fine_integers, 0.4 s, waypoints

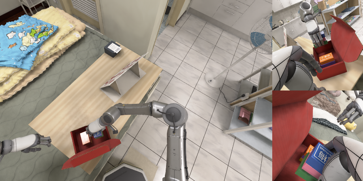R 570 -45 242, 0 2 -100, 8 100 2, 47, tips 13 18 134, 25 81 135, 7 81 135, -11 81 131. L 611 244 303, -20 -13 -97, -11 99 -11, 35, tips 14 -25 134, 25 -76 136, 7 -77 135, -10 -44 71. Base. Camera 397 -134 1140, 33 -28 -90, -45 -88 11
56985,-4492,24219,-1313,-31374,-353,4667,1326,1814,13395,2541,8076,13547,686,8126,13482,-1129,8144,13104,61146,24426,30329,1407,-29273,1729,3517,1444,-2521,13369,2537,-7642,13551,673,-7672,13511,-1030,-4376,7086,0,0,0

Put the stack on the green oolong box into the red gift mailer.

56829,-3440,22944,-1193,-31386,-409,3173,1326,3612,13094,2398,7135,13328,668,7606,13368,-1133,7907,13132,61143,24349,30354,1411,-29274,1722,3497,1431,-2562,13358,2535,-7644,13549,678,-7718,13520,-1028,-4375,7093,11,7,0
